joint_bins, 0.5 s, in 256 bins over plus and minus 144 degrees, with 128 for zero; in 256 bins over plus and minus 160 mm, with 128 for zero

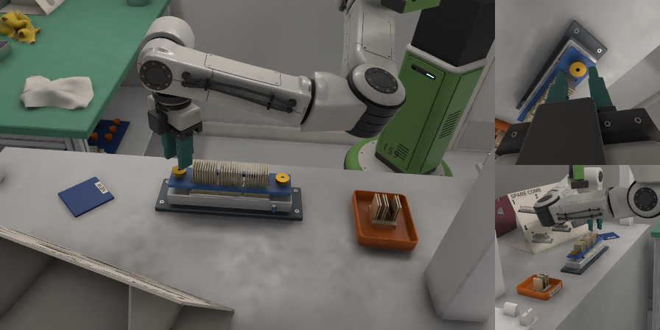R joints -56 76 77 92 -76 -103 -47, 822 81 114, 0 0 -100, 25 -97 0, 33. Torso joints 378. Base. Camera 1037 653 608, -42 -64 -65, -85 52 4

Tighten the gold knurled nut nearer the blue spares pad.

129 125 124 128 131 124 74 88 127 128 128 128
